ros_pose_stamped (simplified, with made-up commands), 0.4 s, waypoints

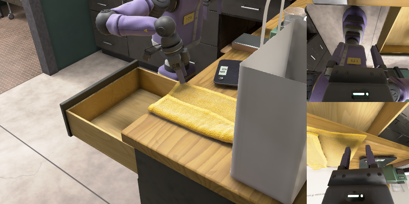R 330 -319 917, 22 16 -96, -58 81 0, 37. L 226 -29 1020, 0 0 -100, 0 -100 0, 68. Camera 975 -1021 1478, -62 54 -57, 69 72 -7
right_pose: {position: {x: 0.3297, y: -0.3185, z: 0.9166}, orientation: {x: -0.302, y: 0.943, z: 0.042, w: 0.133}}
right_gripper: {position: 0.0369}
left_pose: {position: {x: 0.2257, y: -0.0287, z: 1.0196}, orientation: {x: -1.000, y: 0.000, z: 0.001, w: 0.002}}
left_gripper: {position: 0.0680}

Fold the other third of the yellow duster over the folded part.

right_pose: {position: {x: 0.3328, y: -0.3200, z: 0.9105}, orientation: {x: -0.306, y: 0.940, z: 0.048, w: 0.144}}
left_pose: {position: {x: 0.2256, y: -0.0288, z: 1.0196}, orientation: {x: -1.000, y: 0.000, z: 0.000, w: 0.001}}
